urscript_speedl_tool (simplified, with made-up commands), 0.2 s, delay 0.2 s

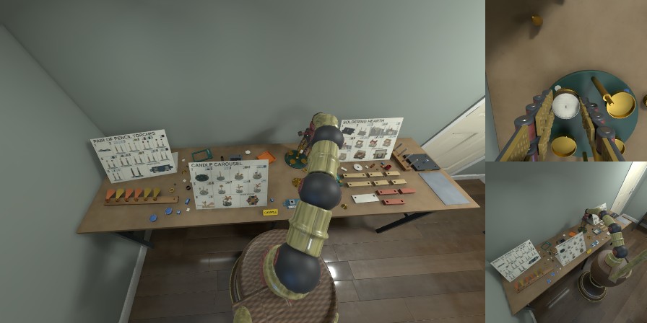R 434 884 781, -8 100 0, 12 1 -99, 36. Base. Camera 938, 0 79 61, 100 0 0

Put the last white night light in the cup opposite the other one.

speedl(in_tool([0.000, 0.000, 0.000, 0.00, 0.00, 0.00]), a=5)
rq_move(159)
set_base([0.000, 0.000, 0.00])
